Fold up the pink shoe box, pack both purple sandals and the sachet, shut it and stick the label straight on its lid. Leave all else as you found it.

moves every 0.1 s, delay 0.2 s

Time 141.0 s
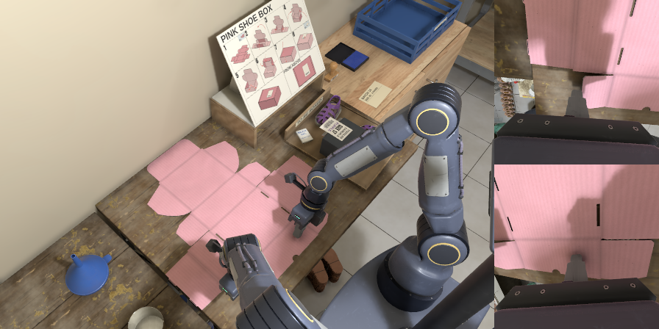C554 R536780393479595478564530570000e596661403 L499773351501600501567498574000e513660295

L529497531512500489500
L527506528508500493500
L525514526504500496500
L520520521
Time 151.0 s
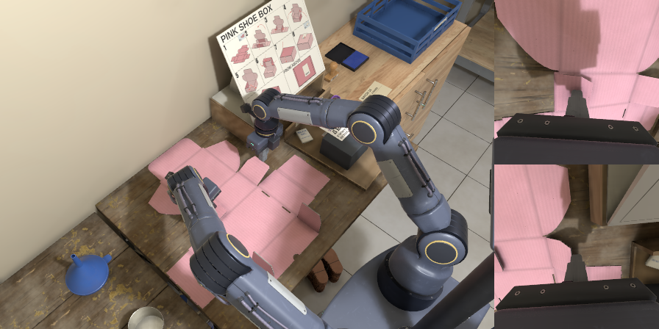C554 R512770453495600495568507573000e572679413 L474779412520595522564470570000e489690333

R474507471492500508500
R477514474
R481520478
R486523483
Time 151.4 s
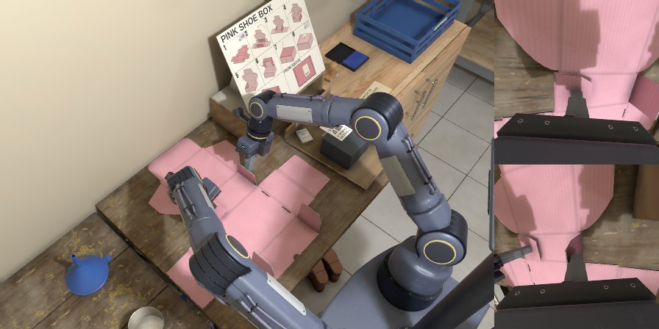C554 R500768440480596479564529571000e572680414 L475779412520595523564470570000e489690333

R491523488 L501503499
R502504501501500499500 L495491493498500501500
R514485513503500497500 L488479485497500502500
R528471525506500495500 L482475478497500504500e499490486
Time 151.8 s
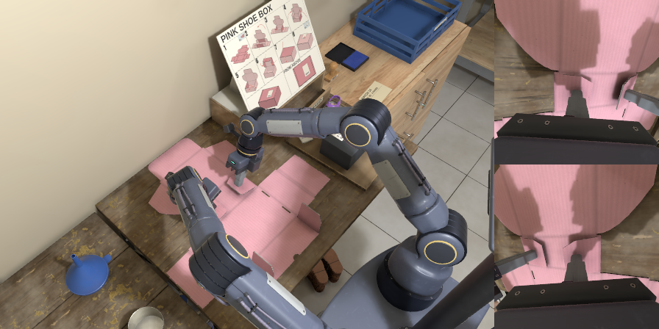C554 R494777433479595478564531570000e567684413 L474779412520595523564470570000e489690333

R537469525507500493500 L481480476496500504500e499492487
R540466511509500493500 L481483479495500504500
R541464492510500493536 L483479482494500505536
R539475471509500496500 L489476489491500506500
